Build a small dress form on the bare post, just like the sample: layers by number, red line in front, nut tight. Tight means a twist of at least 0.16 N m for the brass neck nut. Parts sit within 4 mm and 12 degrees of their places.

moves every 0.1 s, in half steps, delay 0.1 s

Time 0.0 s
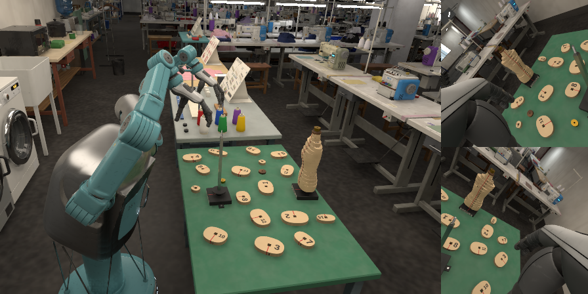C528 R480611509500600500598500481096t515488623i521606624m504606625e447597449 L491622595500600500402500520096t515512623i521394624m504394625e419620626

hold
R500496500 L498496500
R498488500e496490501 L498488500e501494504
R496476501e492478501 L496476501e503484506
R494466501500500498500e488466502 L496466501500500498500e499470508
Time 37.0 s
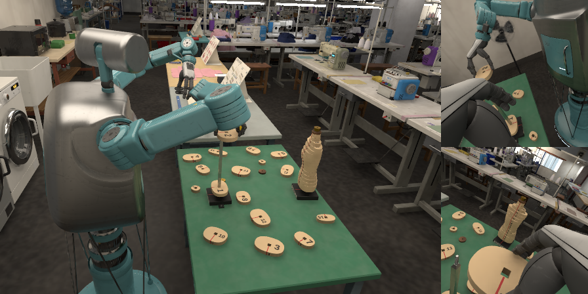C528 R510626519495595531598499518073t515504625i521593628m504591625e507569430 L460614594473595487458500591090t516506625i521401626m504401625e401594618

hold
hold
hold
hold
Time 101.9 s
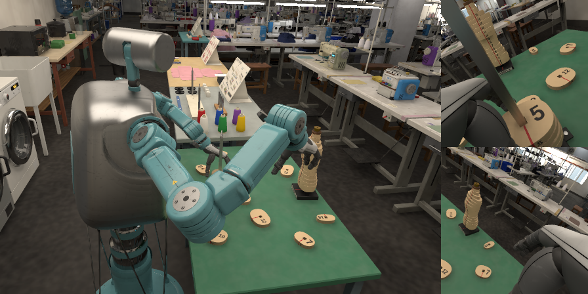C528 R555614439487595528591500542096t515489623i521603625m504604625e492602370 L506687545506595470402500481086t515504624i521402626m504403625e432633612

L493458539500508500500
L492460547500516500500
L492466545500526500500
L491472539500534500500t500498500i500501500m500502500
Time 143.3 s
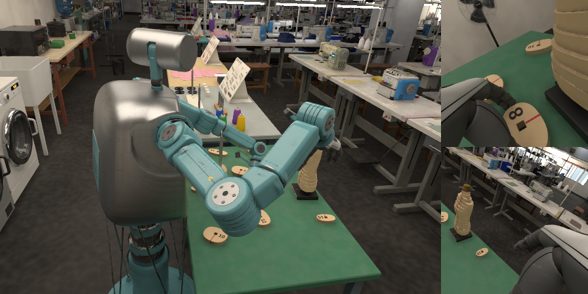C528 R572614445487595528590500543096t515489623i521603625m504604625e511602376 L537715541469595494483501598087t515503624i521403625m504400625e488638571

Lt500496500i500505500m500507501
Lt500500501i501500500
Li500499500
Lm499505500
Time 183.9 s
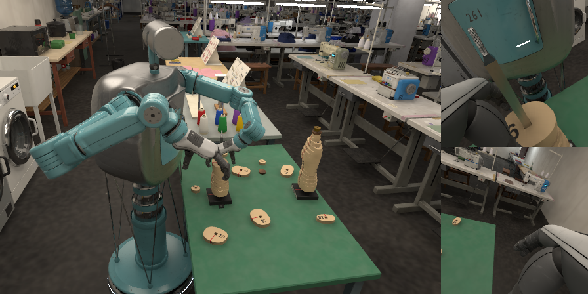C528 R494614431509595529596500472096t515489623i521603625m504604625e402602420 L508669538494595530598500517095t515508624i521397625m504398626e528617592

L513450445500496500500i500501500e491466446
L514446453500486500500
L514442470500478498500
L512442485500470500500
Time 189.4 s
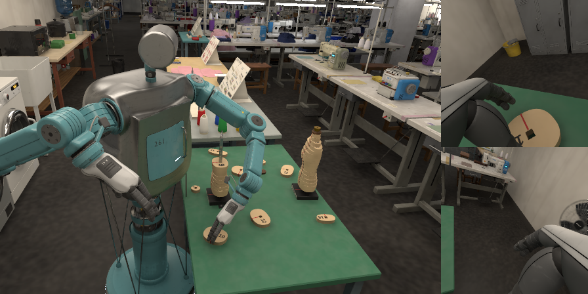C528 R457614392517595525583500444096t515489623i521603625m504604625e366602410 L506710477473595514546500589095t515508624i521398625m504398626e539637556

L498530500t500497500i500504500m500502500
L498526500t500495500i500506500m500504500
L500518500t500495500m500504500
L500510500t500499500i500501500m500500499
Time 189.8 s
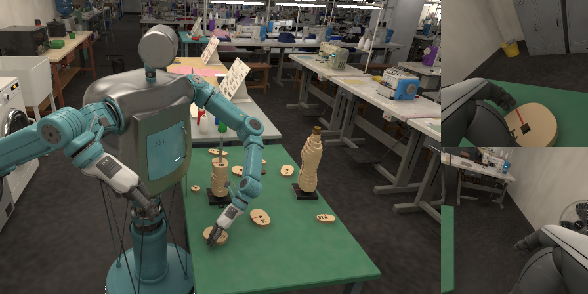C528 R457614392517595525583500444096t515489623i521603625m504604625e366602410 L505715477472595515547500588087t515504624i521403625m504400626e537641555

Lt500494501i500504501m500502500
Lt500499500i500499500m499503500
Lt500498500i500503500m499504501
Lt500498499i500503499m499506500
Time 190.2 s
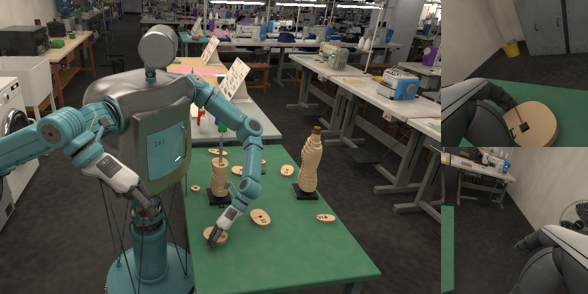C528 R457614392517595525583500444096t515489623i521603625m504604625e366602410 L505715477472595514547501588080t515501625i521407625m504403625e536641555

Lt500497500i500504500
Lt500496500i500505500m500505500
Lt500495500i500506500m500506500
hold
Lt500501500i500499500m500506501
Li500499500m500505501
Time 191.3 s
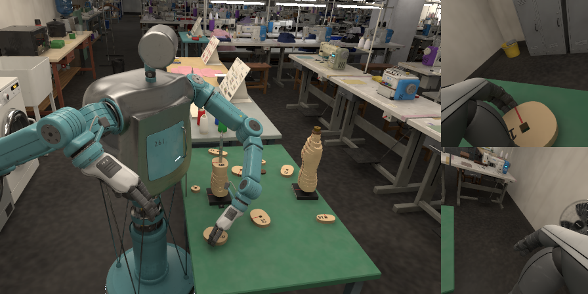C528 R457614392517595525583500444096t515489623i521603625m504604625e366602410 L505715477472595514547501588071t515498624i521411625m505412625e536641555

Lt501468498i499520499m500510499
Lt502465497i499522499m500512499
Lt502465496i499524498m500514499
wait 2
L502480502e512480500
L501454504502502498500
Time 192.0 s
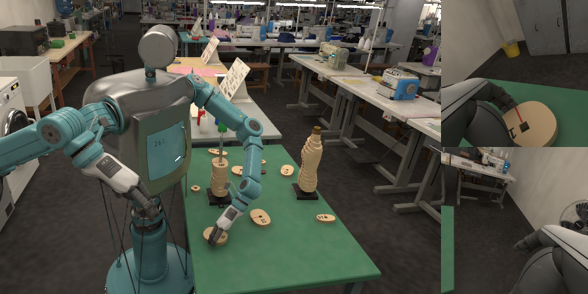C528 R457614392517595525583500444096t515489623i521603625m504604625e366602410 L505714477472595514547500588069t515496625i521412625m504413625e537640556

L501424506500512498500
L498408514500522500500
L501398526500528502500
L501398540502532502500e526444519
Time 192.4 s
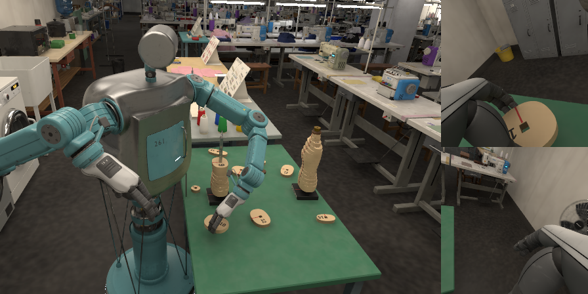C528 R457614392517595525583500444096t515489623i521603625m504604625e366602410 L505696481475595517558500582069t515496625i521412625m504413625e543630558

L501400553502534500500e525444525
L501402559500536500500e523448529
L502406563500536502500e518452533
L504406565502534502500
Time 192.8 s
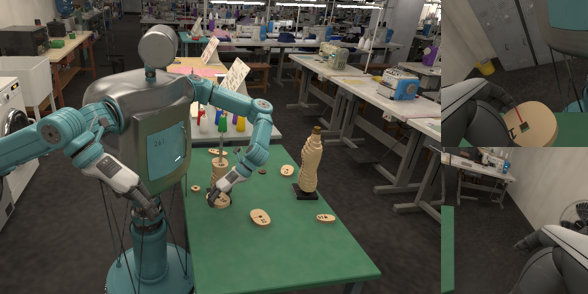C528 R457614392517595526583500444096t515489623i521603625m504604625e366602410 L506676493481595522576500565069t515496625i521412625m504413625e547619564

L506404565502534500500
L506404565502536500500
L508404562502536502500
L509402558502534502500e506452519
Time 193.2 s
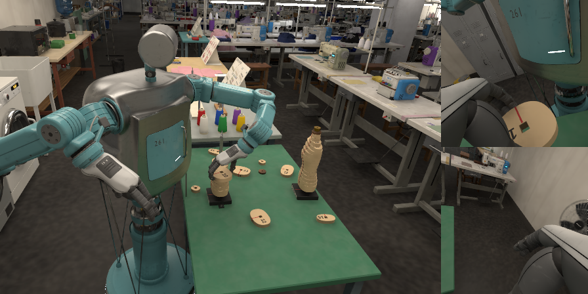C528 R457614392517595525583500444096t515489623i521603625m504604625e366602411 L508657506487595527590500544069t515496625i521412625m504413625e549610571

L507400553502534502500e504448513
L506400549502532500500e503450508
L505410543502526500500e501458508
L505422539502518500500e499462510
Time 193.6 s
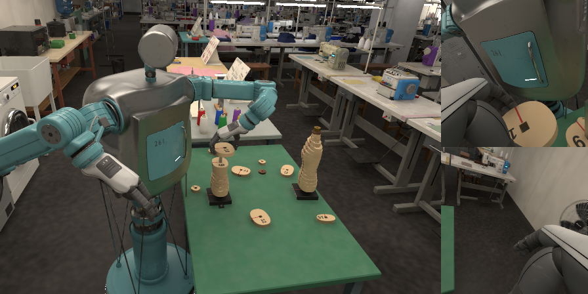C528 R457614392517595526583500444096t515489623i521603625m504604625e366602410 L509637516493595529597500524069t515496625i521412625m504413625e550600574

L502438532502510502500
L501454526
L500476514
L501492504
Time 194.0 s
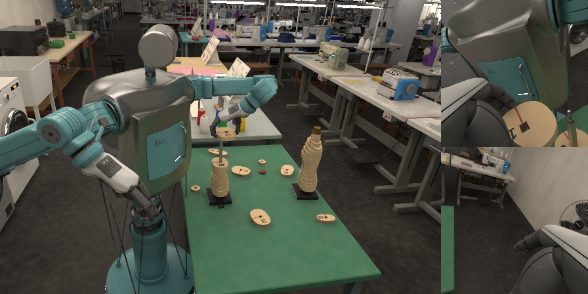C528 R457614392517595525583500444096t515489623i521603625m504604625e366602411 L510627522494595530598500520069t515496625i521412625m504413625e550596577

hold
hold
hold
L495500528500502500500
L487502555
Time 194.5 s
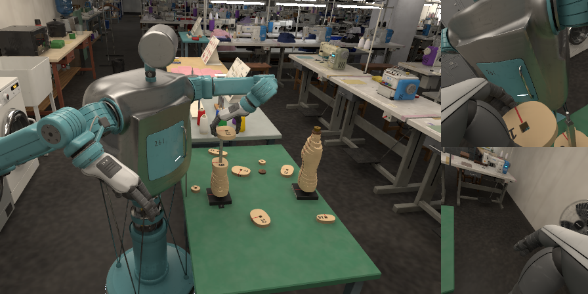C528 R457614392517595525583500444096t515489623i521603625m504604625e366602411 L510627524494595530598500519069t515496625i521412625m504413625e550596578

L485502571
L485502569
L489504553
L491506537502502500500
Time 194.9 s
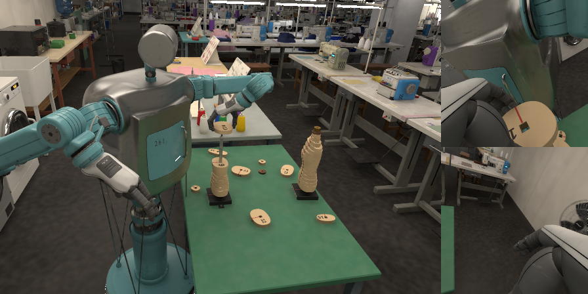C528 R457614392517595525583500444096t515489623i521603625m504604625e366602411 L507628537494595530598500519069t515496625i521412625m504413625e548598592

L496510520
L499516510
L499526504
L500534500e499508508
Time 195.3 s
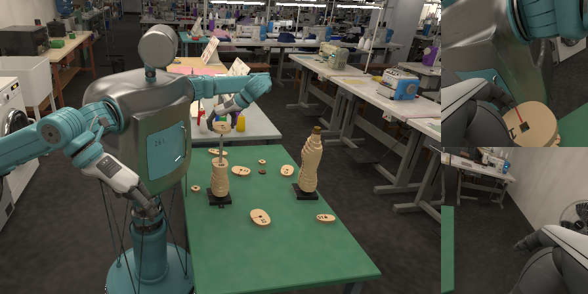C528 R457614392517595525583500444096t515489623i521603625m504604625e366602411 L506631540494595531598500518069t515496625i521412625m504413625e547599594

L500536500
L500536500
L500538500
L500540500
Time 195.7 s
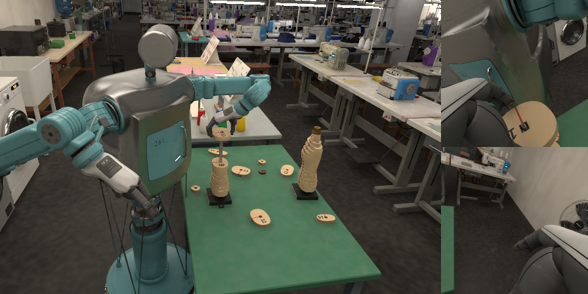C528 R457614392517595525583500444096t515489623i521603625m504604625e366602411 L506639540494595531598500518069t515496625i521412625m504413625e547602595

L500552500
L500566500
L502586500
L502596500e496538501
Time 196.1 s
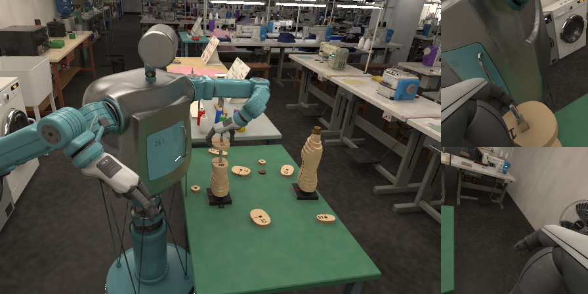C528 R457614392517595525583500444096t515489623i521603625m504604625e366602411 L506653540494595531598500518069t515496625i521412625m504413625e546609596

L500582500e498528502
L500556500
L500534500
L500522500
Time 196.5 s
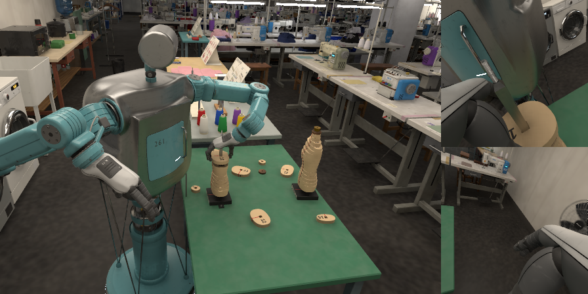C528 R457614392517595525583500444096t515489623i521603625m504604625e366602410 L506666540494595531598500518069t515496625i521412625m504413625e546613595

L500514500
L500510500
L502506500
hold
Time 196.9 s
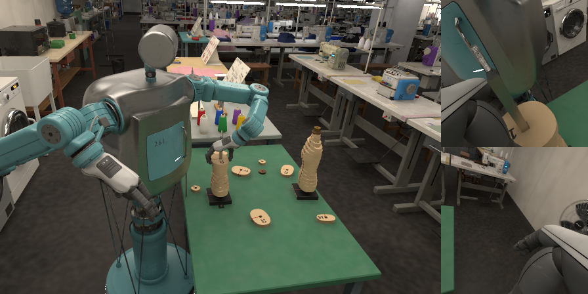C528 R457614392517595525583500444096t515489623i521603625m504604625e366602410 L506668540494595531598500518069t515496625i521412625m504413625e546615595

hold
Lt500482499i500512500m500507499
Lt500501500i500501500m500501500
Li500499500m500499500
Lt500501500i500498500m500498500
Lt500501500i500498500m500498500
L500500500t500502500i500498500m500498500
Lt500508500i500491500m500489500
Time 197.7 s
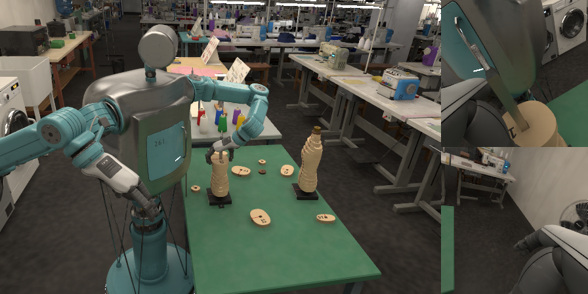C528 R457614392517595525583500444096t515489623i521603625m504604625e366602410 L506668540494595531598500518075t515499625i521408625m504409625e546615595

Lt500509500m500489500
Lt500506500i500492500
Li500497500
L501490492t500503499i500496499m500496500
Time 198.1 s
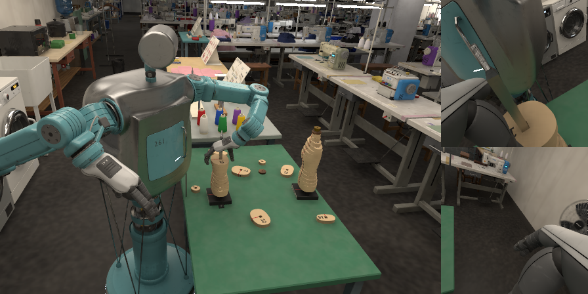C528 R457614392517595525583500444096t515489623i521603625m504604625e366602410 L506668540494595531598500518094t515508624i521398625m504399625e546615595

L504474480
L509458461500496500500
L514450439500492500500
L528444435500486500500
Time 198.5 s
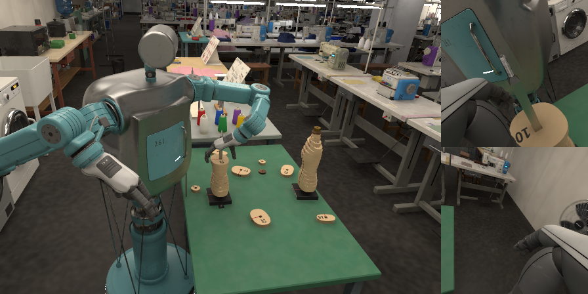C528 R457614392517595525583500444096t515489623i521603625m504604625e366602410 L508661533493595530598500521096t515510623i521395624m504396626e548612589

L551440448500478500500
L568448486500474500500e499468520
L574470538500472500500
L569494577500472500500
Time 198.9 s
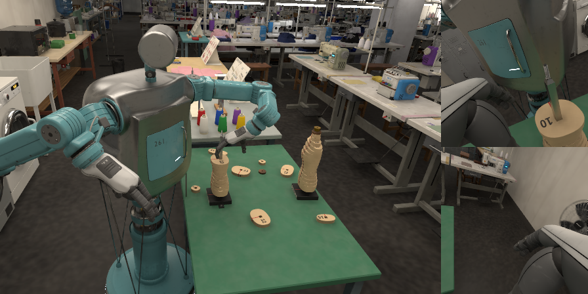C528 R457614392517595525583500444096t515489623i521603625m504604625e366602411 L520650529488595529593500538096t515511623i521395624m504396626e548607592

L558512596500472500500
L548522601500472498500
L539530604500472498500
L533536603500472500500
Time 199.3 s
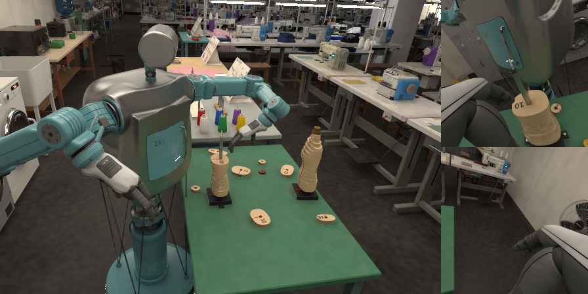C528 R457614392517595526583500444096t515489623i521603625m504604625e366602411 L531654550483595525583500556096t515511623i521395624m504396626e538607615

L530544601502474500500
L524550598502474500500
L518556597500472498500
L514562595500472498500
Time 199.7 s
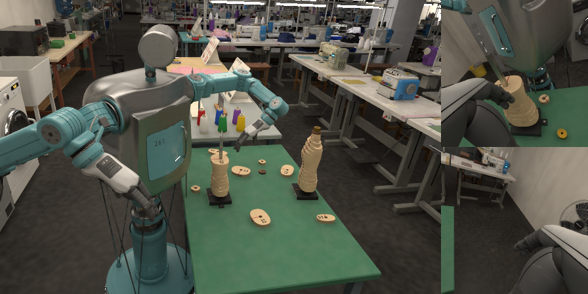C528 R457614392517595526583500444096t515489623i521603625m504604625e366602411 L536665570478595521570501571096t515511623i521395624m504396626e525604630

L511568590502472500500
L508576584502472500500
L503584575500474498500
L500590566500474498500
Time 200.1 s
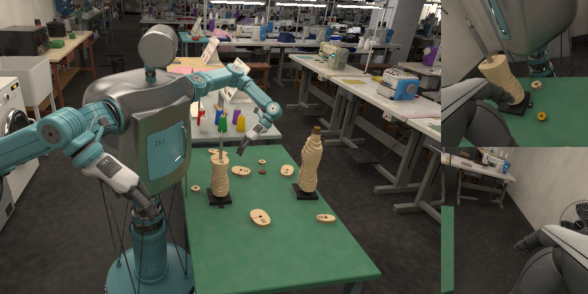C528 R457614392517595525583500444096t515489623i521603625m504604625e366602411 L537681588474595516554500584096t515511623i521395624m504396626e518602636

L497594556500472498500
L497594542500474500500
L496586528500478500500
L498574516500484498500
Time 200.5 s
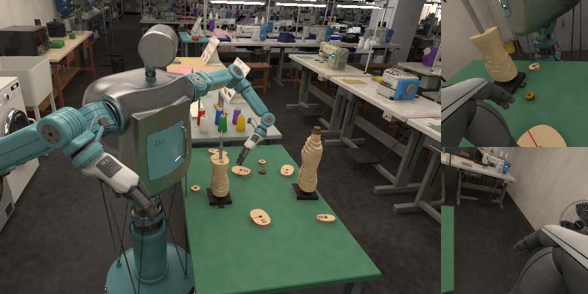C528 R457614392517595525583500444096t515489623i521603625m504604625e366602411 L537700597471595511538501592096t515511623i521395624m504396626e519605635

L499558508502490498500
L500538502
L500518500
hold
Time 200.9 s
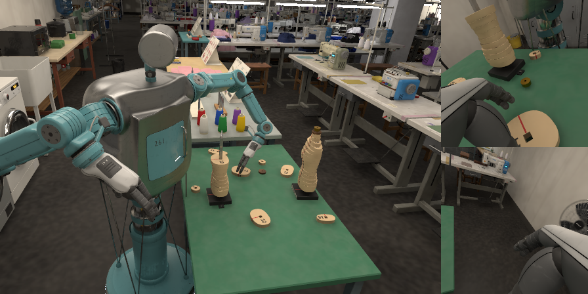C528 R457614392517595525583500444096t515489623i521603625m504604625e366602411 L536709598471595511534500594096t515511623i521395624m504396626e522609632

hold
L500498500
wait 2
L504508497
L507516495500502500500
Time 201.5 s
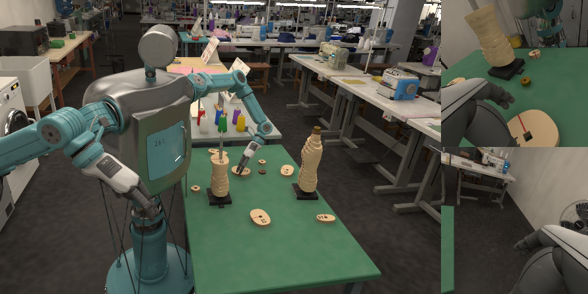C528 R457614392517595525583500444096t515489623i521603625m504604625e366602411 L536709598471595511534500594096t515511623i521395624m504396626e522609632

L504526497
L500530500t500494501i500506501m500502500
L500526500m500504500
L500518500m500504500
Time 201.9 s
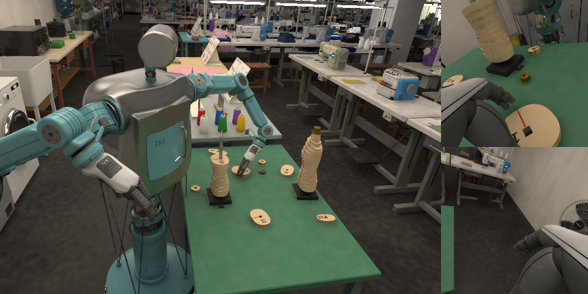C528 R457614392517595525583500444096t515489623i521603625m504604625e366602411 L537714597471595511535500594095t515508624i521399625m504396625e525613629

L500510500t500499500m500499500
Lt500495501i500503501m500501500
Lt501500500i500501500m500503500
Lt500498500i500503500
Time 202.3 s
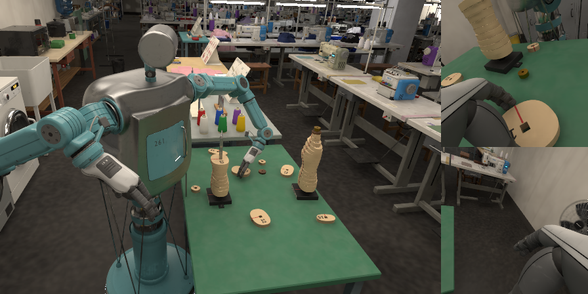C528 R457614392517595525583500444096t515489623i521603625m504604625e366602411 L537715597471595511535500594086t515503625i521403626m505400625e525614629

Lt500497500i500503500m500505500
Lt500496500i500504500m499505500
Lt500496500i500504500m499506500
Lt500497500i500504500m499506501
Lt500502500i500499500m500506501
hold
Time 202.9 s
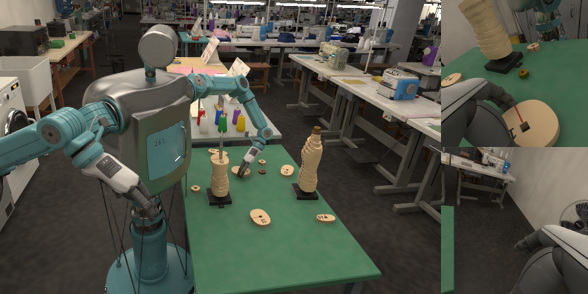C528 R457614392517595525583500444096t515489623i521603625m504604625e366602411 L537715597471595510535500594079t515501625i521407626m504405625e525614629

Lm500505500
Lm500505500
Lt500501500
Lm500505500
hold
Lt500501500m499505500
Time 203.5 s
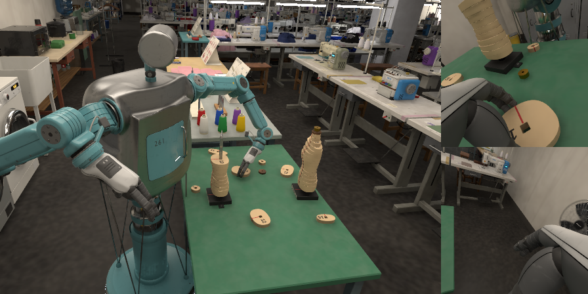C528 R457614392517595525583500444096t515489623i521603625m504604625e366602411 L537715597471595511535500594080t515503625i521406626m505410625e525614629

Lm499505500
hold
Lt500495501i500503500m500501500
Lt501481502i500511501m500505500
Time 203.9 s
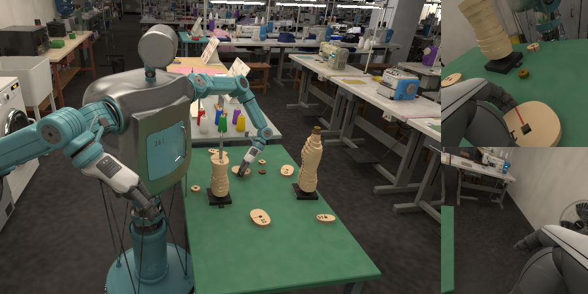C528 R457614392517595525583500444096t515489623i521603625m504604625e366602411 L537715597471595511535500594080t515504624i521406626m504412625e525614629

Lt501468500i499519500m500509499
Lt501466499i499520500m500513499
Lt501468498m500514498
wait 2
L500480500
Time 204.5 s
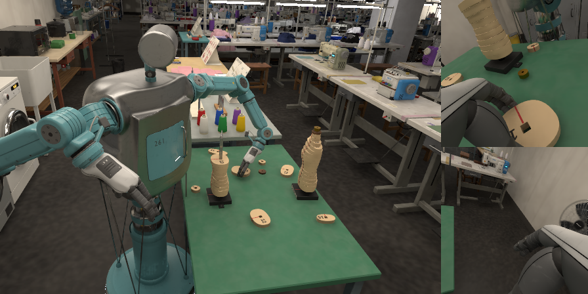C528 R457614392517595525583500444096t515489623i521603625m504604625e366602411 L537715597471595511535500594073t515499625i521410626m504412625e525614629

L500454498
L503428488
L503416474500502500500
L506412454500510500500
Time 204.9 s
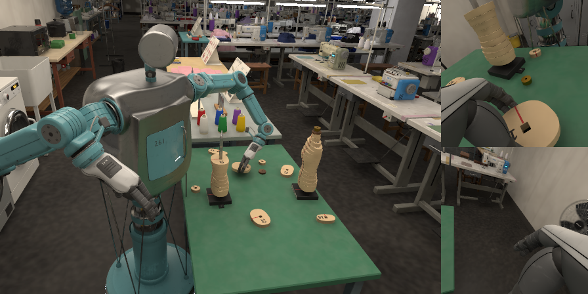C528 R457614392517595525583500444096t515489623i521603625m504604625e366602411 L538705596471595511535500594073t515499625i521410626m504412625e521606634

L508416437500520502500
L510422423500528502500
L509428414500534502500
L507432412500536500500
